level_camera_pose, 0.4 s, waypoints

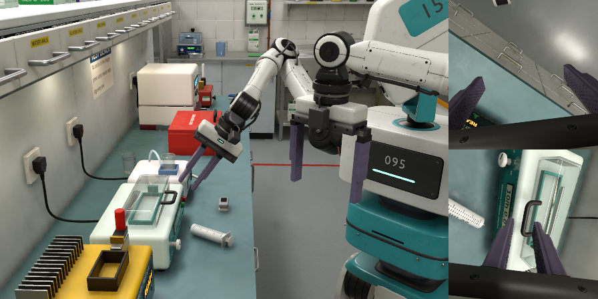R -97 504 1174, -58 82 0, -82 -58 0, 30. L 195 364 833, 0 100 0, 68 0 -73, 128. Camera 698, 0 33 94, 100 0 0
R476626544442582500418442500030 L549591458500600500568500427128

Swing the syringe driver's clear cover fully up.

R468635544442581502419441503030
